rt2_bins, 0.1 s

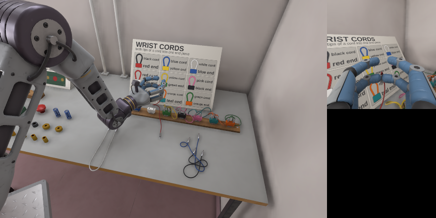R 925 325 164, 95 30 11, 30 -95 -3, 16, tips 18 -11 141, 18 21 144, -18 9 130, -18 -9 131. Camera 601 -259 622, 38 63 -67, 87 -49 3

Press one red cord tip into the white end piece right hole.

0 123 126 115 124 133 128 222 128 128 128 128 128 128 128 128 128 128 128 128
